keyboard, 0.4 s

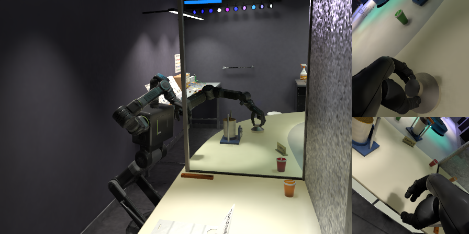R 18 440 1796, 0 100 0, 97 0 -22, 28, tips 15 25 125, 24 68 126, 6 68 125, -10 40 66, -21 40 59. L 561 600 2173, 0 100 0, -83 0 55, 33, tips 15 -21 124, 24 -69 125, 6 -69 125, -10 -41 57, -22 -41 53. Base. Camera 663, -1 23 97, 100 5 0

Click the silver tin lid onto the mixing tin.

R> x1 L> a35 r61 s17 e4 x15 ring 0 -2 -2 little 0 -1 -2
